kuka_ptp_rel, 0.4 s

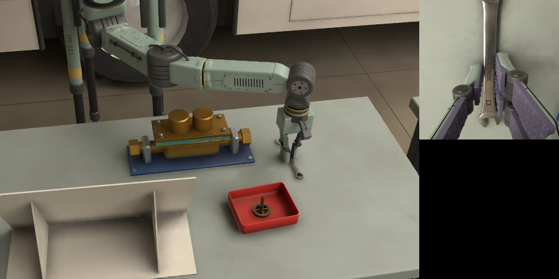R joints -27 100 -91 50 -81 96 63, 639 533 18, 0 0 -100, 24 -97 0, 13. Torso joints 603. Base. Camera 1891 253 1130, -76 4 -65, 2 100 3

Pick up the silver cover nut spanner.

PTP_REL {A1 -1.11, A2 3.85, A3 1.65, A4 -3.59, A5 1.34, A6 4.28, A7 -9.13}
GRIP(0.0)
